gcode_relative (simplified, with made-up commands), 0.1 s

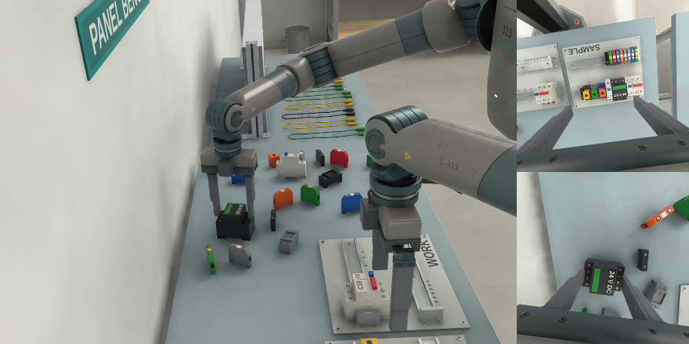R 654 -304 68, 0 0 -100, -92 38 0, 76. L 483 274 247, 0 0 -100, 17 98 0, 128. Base. Camera 766 928 834, -13 -87 -47, -98 18 -6

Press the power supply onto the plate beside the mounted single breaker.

G4 P0
